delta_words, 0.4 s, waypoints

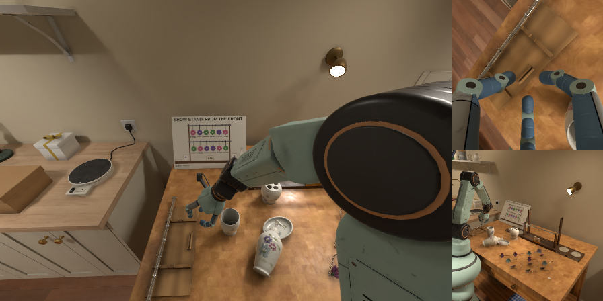R -99 546 328, -51 86 3, 84 49 23, 38, tips 0 -27 147, 23 13 147, -23 13 146. Base. Camera 684, 0 61 79, 100 0 0

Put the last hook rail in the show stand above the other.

R left 110 down 70 near 42 tipnear 8 cw 9 tipright 1 close 1i500500500m500500500 B500500500
